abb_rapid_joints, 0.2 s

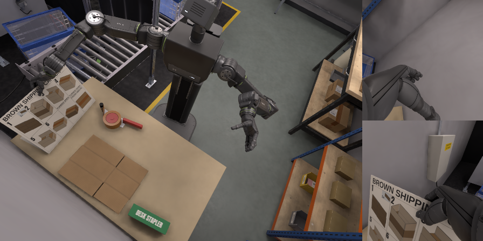R joints 99 81 -114 77 59 -42 113, 553 -626 1020, 59 19 -79, 13 -98 -13, 0, tips 13 33 103, 18 45 105, 3 40 105, -10 37 101, -23 73 92. L joints 11 68 21 141 29 -70 149, 482 346 1325, 90 -43 7, -43 -89 15, 81, tips 13 10 103, 18 -89 104, 3 -89 105, -11 -90 102, -24 -88 86. Torso joints 775. Base. Camera 893 136 1972, -50 -4 -87, -38 91 18
T_ROB_R: MoveAbsJ [99.2,80.8,-114.2,76.7,59.0,-41.9,112.6], vmax, fine, tool0;
T_ROB_R: g_MoveTo 0.0;
T_ROB_R: Set_thumb [13.3,33.5,103.3];
T_ROB_R: Set_index [17.8,44.6,104.7];
T_ROB_R: Set_middle [3.4,40.1,104.5];
T_ROB_R: Set_ring [-9.7,36.9,101.3];
T_ROB_R: Set_little [-22.9,72.9,92.4];
T_ROB_L: MoveAbsJ [10.8,67.7,20.8,140.8,28.9,-70.3,148.5], vmax, fine, tool0;
T_ROB_L: g_MoveTo 80.6;
T_ROB_L: Set_thumb [12.6,10.3,103.3];
T_ROB_L: Set_index [17.8,-89.0,104.3];
T_ROB_L: Set_middle [3.3,-89.5,105.3];
T_ROB_L: Set_ring [-10.6,-90.1,102.1];
T_ROB_L: Set_little [-23.7,-87.9,85.7];
Set_torso [775.1];
Set_base [0.0,0.0,0.0];

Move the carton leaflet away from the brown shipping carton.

T_ROB_R: MoveAbsJ [98.9,80.7,-114.3,76.2,59.0,-41.5,112.4], vmax, fine, tool0;
T_ROB_R: Set_thumb [13.3,32.5,103.3];
T_ROB_R: Set_index [17.8,44.6,103.7];
T_ROB_R: Set_middle [3.4,41.1,104.5];
T_ROB_R: Set_ring [-9.7,37.9,101.3];
T_ROB_R: Set_little [-23.4,73.2,92.7];
T_ROB_L: MoveAbsJ [10.7,67.7,20.9,140.8,28.9,-70.3,148.5], vmax, fine, tool0;
Set_base [0.1,0.0,0.0];
